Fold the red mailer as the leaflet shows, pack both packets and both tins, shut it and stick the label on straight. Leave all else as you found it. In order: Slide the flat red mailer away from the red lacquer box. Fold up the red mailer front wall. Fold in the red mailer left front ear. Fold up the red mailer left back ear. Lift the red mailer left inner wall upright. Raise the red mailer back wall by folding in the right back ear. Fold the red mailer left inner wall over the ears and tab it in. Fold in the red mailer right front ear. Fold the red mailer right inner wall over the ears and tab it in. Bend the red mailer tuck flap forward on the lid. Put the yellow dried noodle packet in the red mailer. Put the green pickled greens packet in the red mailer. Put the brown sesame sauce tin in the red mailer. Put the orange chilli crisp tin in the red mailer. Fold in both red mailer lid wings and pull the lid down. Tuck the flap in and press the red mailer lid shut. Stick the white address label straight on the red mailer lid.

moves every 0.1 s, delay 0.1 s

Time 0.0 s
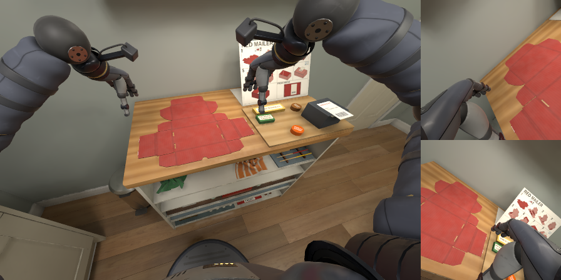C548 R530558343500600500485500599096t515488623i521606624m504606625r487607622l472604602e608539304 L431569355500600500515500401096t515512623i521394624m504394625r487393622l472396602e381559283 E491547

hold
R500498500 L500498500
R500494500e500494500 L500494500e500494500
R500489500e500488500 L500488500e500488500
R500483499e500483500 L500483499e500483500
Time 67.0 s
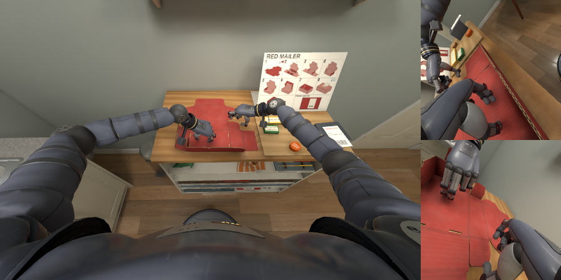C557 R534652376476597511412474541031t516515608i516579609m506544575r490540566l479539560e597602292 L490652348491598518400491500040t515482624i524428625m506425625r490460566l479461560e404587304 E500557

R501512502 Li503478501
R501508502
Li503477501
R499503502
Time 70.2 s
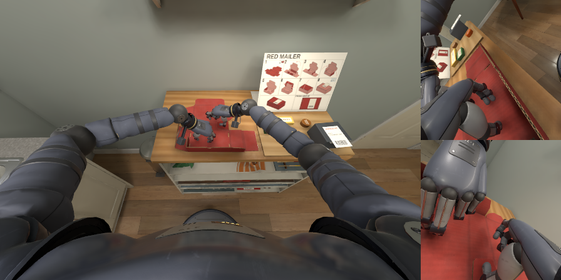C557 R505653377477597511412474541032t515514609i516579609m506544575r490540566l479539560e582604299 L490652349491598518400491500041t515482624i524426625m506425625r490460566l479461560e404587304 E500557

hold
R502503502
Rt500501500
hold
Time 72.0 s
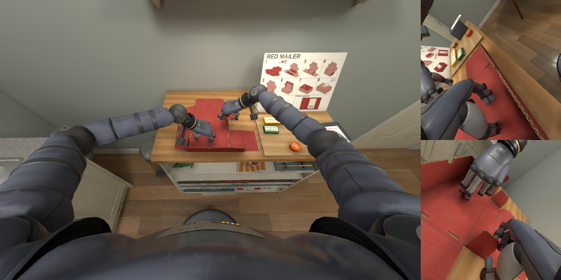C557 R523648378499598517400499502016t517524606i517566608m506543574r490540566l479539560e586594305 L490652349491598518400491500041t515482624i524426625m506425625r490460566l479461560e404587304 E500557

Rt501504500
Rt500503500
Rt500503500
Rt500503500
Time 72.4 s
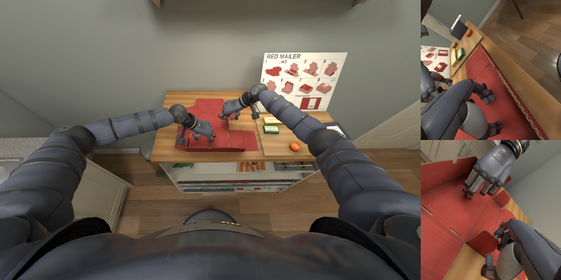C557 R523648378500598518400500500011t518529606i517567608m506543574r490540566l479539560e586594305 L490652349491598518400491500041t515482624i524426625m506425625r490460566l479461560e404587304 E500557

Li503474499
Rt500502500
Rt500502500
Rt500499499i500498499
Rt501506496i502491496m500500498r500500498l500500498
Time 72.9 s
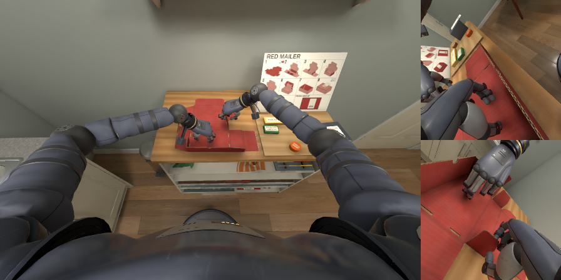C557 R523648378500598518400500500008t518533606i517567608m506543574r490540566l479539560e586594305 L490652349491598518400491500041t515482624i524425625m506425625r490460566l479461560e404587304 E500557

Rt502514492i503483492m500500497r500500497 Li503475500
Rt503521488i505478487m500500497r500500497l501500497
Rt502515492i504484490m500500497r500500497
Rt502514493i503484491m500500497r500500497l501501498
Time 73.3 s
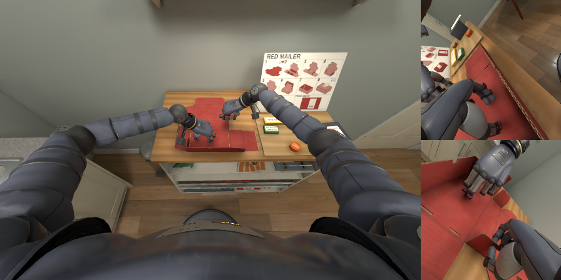C557 R524648378500598518400500500000t519541601i519558604m506543570r490540563l479539557e586594305 L490652348491598518400491500041t515482624i524425625m506425625r490460566l479461560e404587304 E500557

R501503501t502514493m500500497r500500497l501500498
R501502498500500500500t502515492i504482490m500500497r500500497l500500498 Li504476500
R501501496501500500500t502516490i504481488m500500497l500500498
R500500494501500500500t502517488i504479486m500500497r500501497l500500498
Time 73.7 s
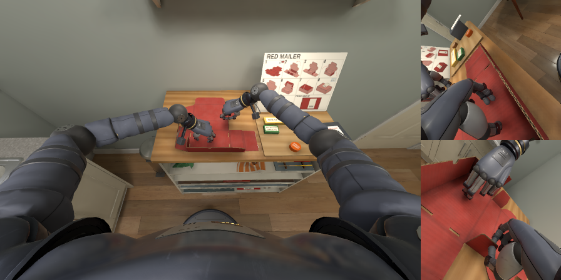C557 R524647377500598519400500500000t519543603i519558606m506543566r490540559l479540554e587593305 L490652348491598518400491500041t515482624i524425625m506425625r490460566l479461560e404587304 E500557

R500500492501500500500t503518487m500501498l500501498 Li503476500
R500499489502501500500t503519486i505478484l500501498
R500500487502500500500
R500500485502500501500t503520486i505478483m500501499r499501499l500501499
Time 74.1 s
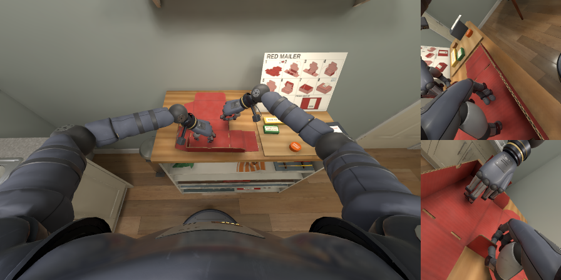C557 R524645374501597523400501501000t518543604i519557608m506544564r490541557l478541552e591594302 L490652348491598517400491501041t515482624i524425625m506425625r490460566l479461560e404587304 E500557

R499501484502500501500 Li502477500
R499502483502499500500 Li502478500
R499504482502499500500r500502499 Li501478500
R498507482502500501500 Li501480500
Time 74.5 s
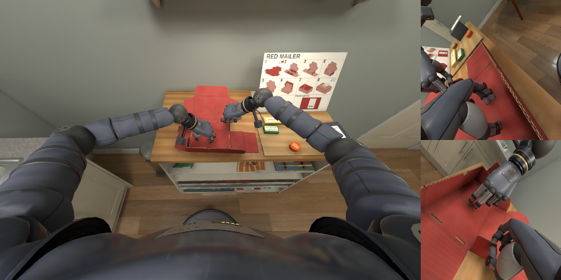C557 R524644368501596527400501501000t517543604i518557608m506545563r490542556l478542551e596595298 L490652348491598517400491501042t515482624i525423625m506425625r490460566l479461560e404587304 E500557

R498509482502500501500e513502488
R499512483502499500500t505519487i506477481
R499514485502499500500 Li501481500
R499516487501499500500 L498516502500499504500
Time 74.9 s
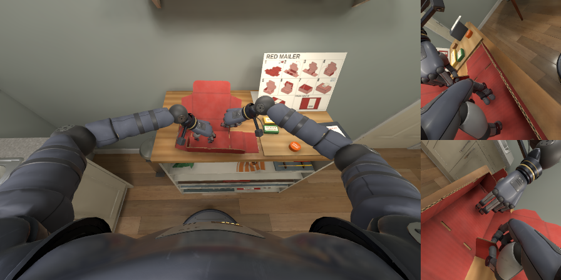C557 R524645362500594533400500501000t518543603i518557608m506545563r490543556l478542551e602595294 L490652348491598517400491501043t515482624i524423625m506425625r490460566l479461560e404587304 E500557

R499516490501499500500t504519489 Li501482500
R499516493501500500500
R500514496 Li501483501
Rt502518490i506477480
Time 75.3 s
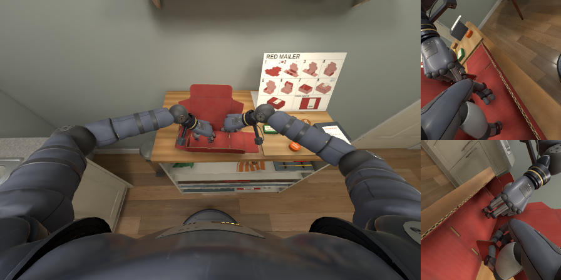C557 R523647357500593536400499501000t520543602i518557609m506545563r490543556l478542551e605597290 L490652349491598517400491500043t515482624i524423625m506425625r490460566l479461560e404587305 E500557

R500509502 Li501484501
hold
hold
R500511501499499499500 Li502484500
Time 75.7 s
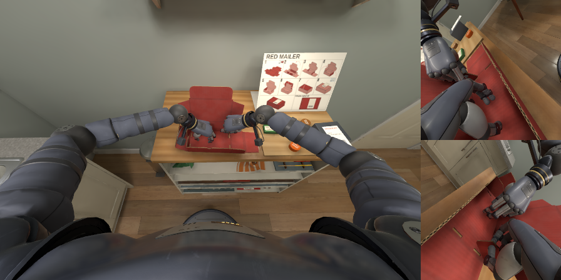C557 R523648357500593536400499501000t520543602i518557608m506545563r490543556l478542551e605597289 L490652348491598518400491500042t515482624i523423626m506425625r490460566l479461560e404587305 E500557

R500512499500499499500 Li502485500
R500511500
Li502486500
Rt500518491i506476479
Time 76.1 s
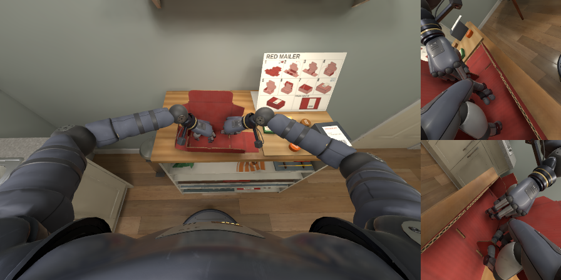C557 R523649356500593537400500500000t520543602i518557608m506545563r490543556l478542551e605598289 L490652349491598518400491500043t515482624i524423626m506425625r490460566l479461560e404587304 E500557

Li502487501
L497515502t500499500i501495501m500501500
L497507502t501495499i500501500m500502499
L497498502t501489498i499505499m500505499r500500497l500500498
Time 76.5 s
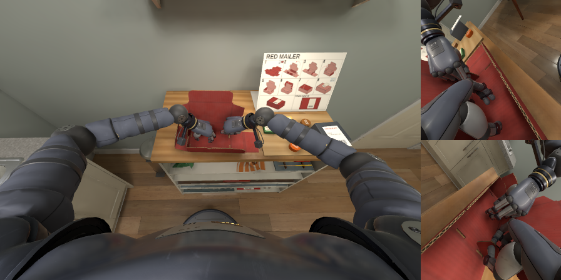C557 R523649356500593537400500500000t520543603i518557608m506545563r490543556l478542551e605598288 L490652348491598517400491500042t515481624i524423626m506426625r490460566l479461560e404587304 E500557

L497486502t501484497i499509499m500507498
L498472501t500504501i500502500m500498501r500500501l500500501
L497462500499501501500t499509502r500500502e494478506
L496457499498502500500
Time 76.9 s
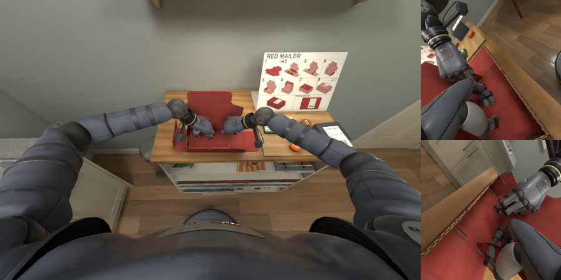C557 R523649355500593537400500500000t520542604i519556608m506545563r490543556l478542551e605598287 L489644347488598517401488500030t516473623i523428625m506429625r490460565l479461559e403584304 E500557

L491459499497502499500
L484465500497502497500t500501500
L474472501497501494500
L466479500497501492500
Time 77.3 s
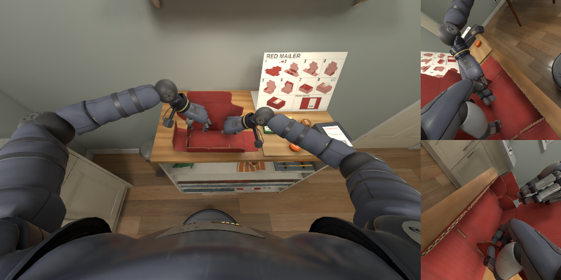C557 R523649355500593537400500500000t520542604i519556608m506545563r490543556l478542551e605598287 L484626347492599514400492504039t515480625i523426625m506426625r490460566l479461560e397575304 E500557

L460485500497500491500
L457490500497500489500
L459495501497500488500e473499471
L464500501498500487500
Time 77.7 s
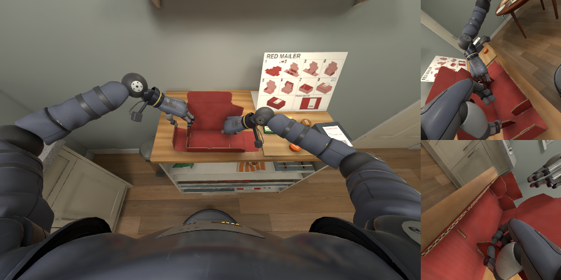C557 R523649355500593537400500500000t520542604i519556608m506545563r490543556l478542551e605598288 L466620346508599510400507504039t515480625i523426625m506426625r490460566l479461560e384574293 E500557

L470504502498500486500
L475509502498501485500
L477512502499500484500
L479513502499500483500
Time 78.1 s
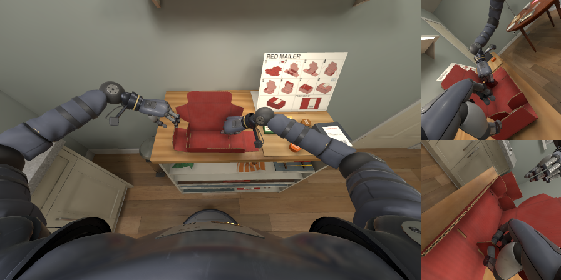C557 R523649355500593537400500500000t520542604i519556608m506545563r490543556l478542551e605598288 L455622346530595508405529504039t515480625i523426625m506426625r490460566l479461560e376577282 E500557

Ri506477478 L482516502499500483500
L487520502499500484500
L491524502499500484500
L494527501499500484500
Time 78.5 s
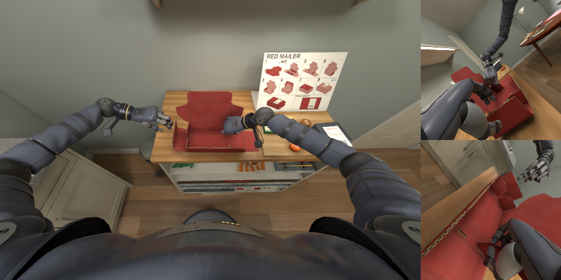C557 R523649355500593537400500500000t520542604i519556608m506545563r490543556l478542551e605598288 L448628347553585507415553503039t515480625i523426625m506426625r490460566l479461560e376585276 E500557

L496528501500500484500
L499527501500500485500
L511521500499500490500e521528500
L524514500e519526498
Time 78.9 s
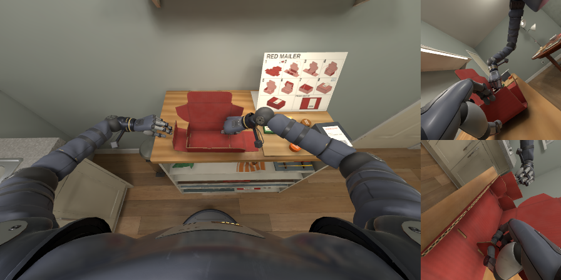C557 R523649355500593537400500500000t520542604i519556608m506545563r490543556l478542551e605598287 L448640346571570506430571503039t515480625i523426625m506426625r490460566l479461560e383597276 E500557

L528508500e515519498
L527504500
R500506500 L525500500
L523496499
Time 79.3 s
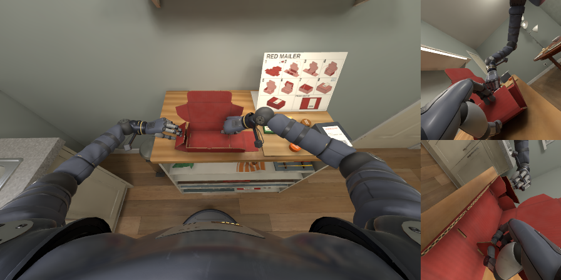C557 R523650355500593537400500500000t520542604i519556608m506545563r490543556l478542551e605598288 L459642346572569506431572503039t515480624i523426625m506426625r490460566l479461560e389605275 E500557

L522494499
L519494500
L516495501
L514496500
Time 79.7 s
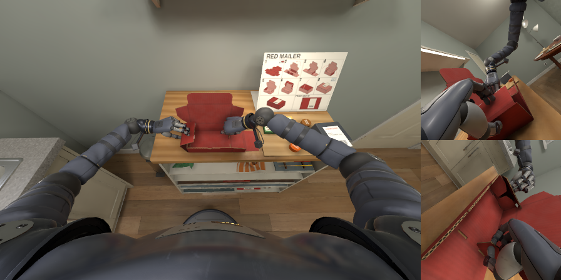C557 R523650355500593537400500500000t520542604i519556608m506545563r490543556l478542551e605598287 L468639346572569506431572503041t515481625i524426625m506425625r490460566l479461560e391606276 E500557

L511497500501500501500
Rt500519489 L509499500500500503500t500498500
L508500501500500509500
L507502501501500515500
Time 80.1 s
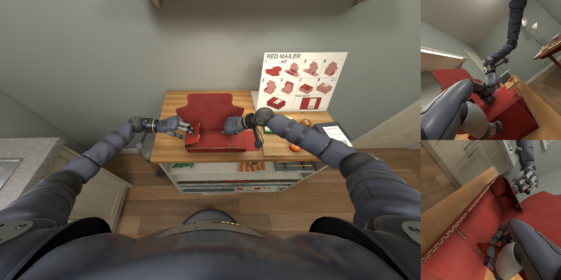C557 R523650355500593537400500500000t520542604i519556608m506545563r490543556l478542551e605598287 L473638345569572506428569503041t515482625i524426625m506425625r490460566l479461560e392607276 E500557

L506505501501500518500t500497499e491482511
L506507501500500518500e493482513
L504508501500500516500e496485511
L504508500501500513500m500501500e499489509
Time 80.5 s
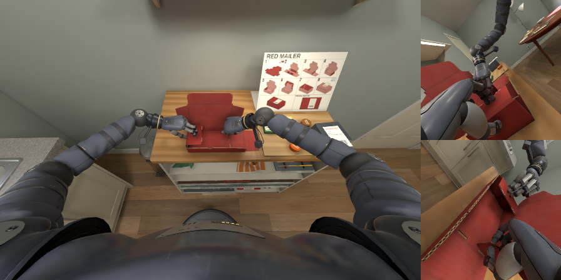C557 R523650355500593537400500500000t520542605i519556608m506545563r490543556l478542551e605598287 L475641346548588507412547503040t515480624i524426625m506425625r490460566l479461560e388599281 E500557

L502505500501500507500
L500503501
Li500501500
Lt500500501
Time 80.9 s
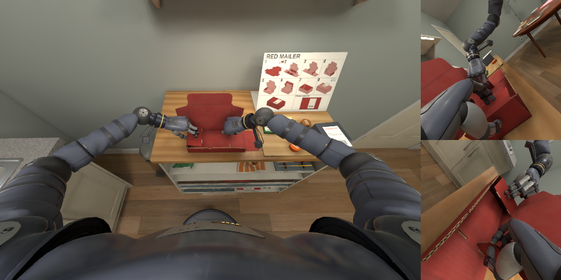C557 R523650355500593537400500500000t520542605i519556608m506545563r490543556l478542551e605598287 L475642346540591508408539504039t515479624i524425625m506425625r490460566l479461560e388597283 E500557

L499503501499500501500t501494500i500503500m500504499l500500499
L499505500494500502500r500500499
L499507499490499502500r500500498l500500498
L498509499490501501500i500503499
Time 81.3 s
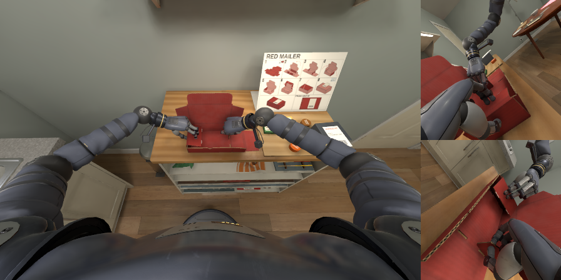C557 R523650355500593537400500500000t520542605i519556608m506545563r490543556l478542551e605598287 L475643345538592503408538501036t515477624i524426625m506426625r490460565l478461559e389596284 E500557

Rt499518490i506477478 L497509500492502500500
L497509500494502500500t500498499r500499499l501500499
L497509500
L498510500498501501500m500503500
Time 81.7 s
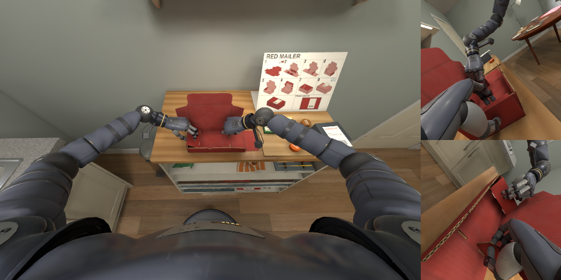C557 R523650355500593537400500500000t519542605i519556608m506545563r490543556l478542551e605598287 L474645345538592493407538499032t515475624i524428625m506427625r490460564l479461558e391597287 E500557

L499512500499501503500t500499500m500502500
L499513500499500504500
L499514500499500505500
L499517500499500506500
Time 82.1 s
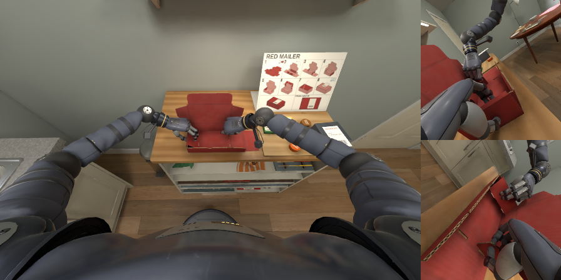C557 R523650356500593537400500500000t519542605i519556608m506545563r490543556l478542551e605598288 L474647346535593493406535500033t515474623i524427625m506426625r490459562l479461557e392597288 E500557

L500520500498500508500
L500521500497500509500
Rt500519488 L500523500497500508500
L500525499497500508500
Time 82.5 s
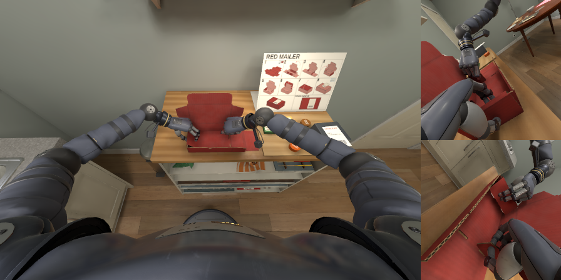C557 R523650356500593537400500500000t519542605i519556608m506545563r490543556l478542551e605598289 L474648346526596495403526500034t516475624i524426625m506426625r490459558l479461557e393596291 E500557

L499525499496500508500
L498525499495501506500
hold
hold
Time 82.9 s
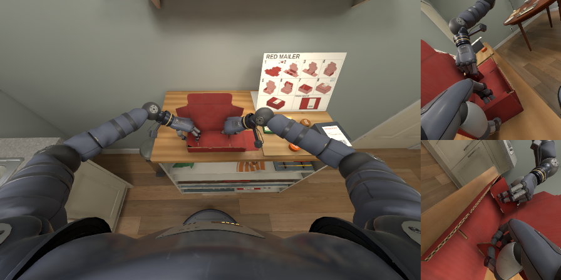C557 R523650356500593537400500500000t519542605i519556608m506545563r490543556l478542551e605598289 L475649347520598496402520500035t516476624i524426625m507425625r490458556l479461557e393594292 E500557

L496520498494501506500e505498506
L495517498494501510500
L495515498495501511500
L494513498496500511500
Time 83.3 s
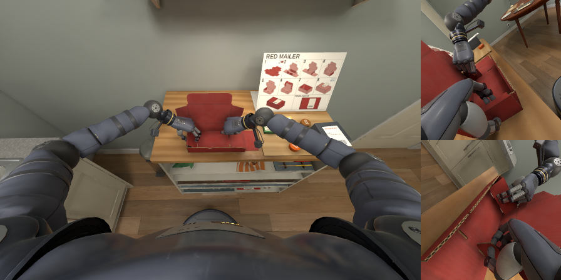C557 R523650356500593537400500500000t519542605i519556607m506545563r490543556l478542551e604598288 L474648346512599495401512500035t515475624i524426625m506425625r490459558l479461557e393591294 E500557

L493512498496500511500
L492512498496500511500
L491512499497500511500
L491512499497500510500
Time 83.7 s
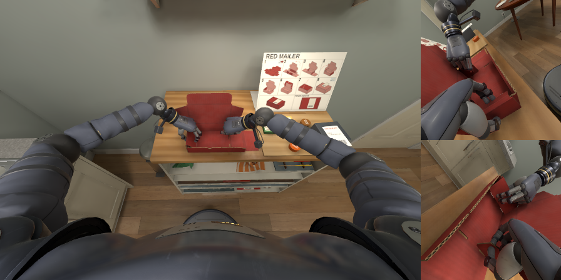C557 R523650356500593537400500500000t519542605i519556607m506545563r490543556l478542551e604598288 L473648346499600493400499499035t515474623i524425625m506423625r490459562l479461557e394588297 E500557

L491512499498500510500
L494508499498500509500t500498500i500502501m500504500
L496507499498500508500m500505500
L497507500499500506500i500502500
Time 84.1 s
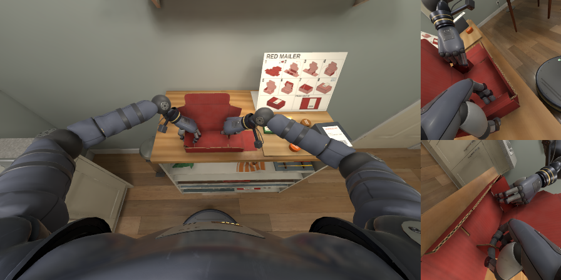C557 R523650355500593537400500500000t518541606i519556607m506545563r490543556l478542551e605598288 L472649345487599492401487499034t515475624i524427625m506424625r490459563l479461557e397586299 E500557

R500504501500501500500 L496507499499500504500
hold
hold
hold
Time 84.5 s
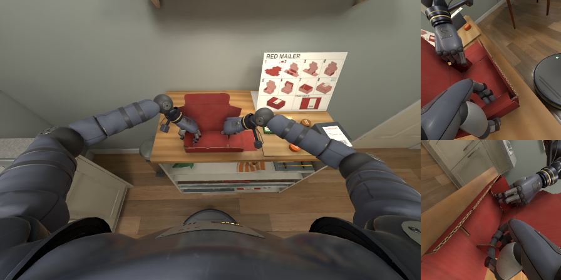C557 R523650355500593537400500500000t518541606i519556607m506545563r490543556l478542551e605598287 L472649345484598492401484499034t515475624i524427625m507425625r490459563l479461557e397585300 E500557

L496506500499501501500
L494504499500501498500
L493502499502500494500
Rt502520487i506478480 L492501499503500492500
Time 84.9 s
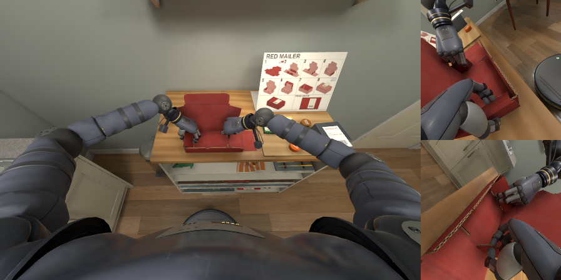C557 R523650355500593537400500500000t517541606i519556607m506545563r490543556l478542551e605598287 L472649345487599493401487499034t515475624i524426625m507425625r490459563l479461557e397586300 E500557

L492499499502500491500i499504499m500505498
L495498499501500491500t500497499m499507498r500500499
L498498501500500490500t501494499i499506500m499507499l500500499
L499498501498500489500
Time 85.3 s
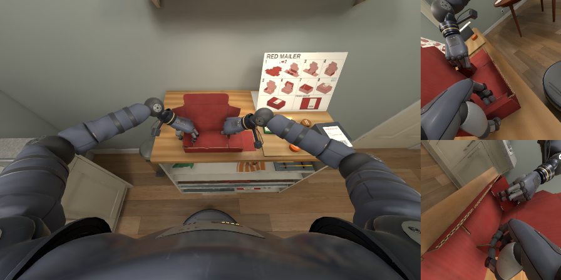C557 R523650355500593537400500500000t517541606i519556607m506545563r490543556l478542551e605598287 L471648345500600497400500499031t515474624i523428624m506428625r490459563l479461557e392587294 E500557

L499497501498500489500t501493499i500504500
L499496501498500486500t501490498i500505499m500505499
L497496501498500483500t501488497i500505499m500505499
L497497500498501483500t501487497i500505499m500506498r500500499l500499499e497511489
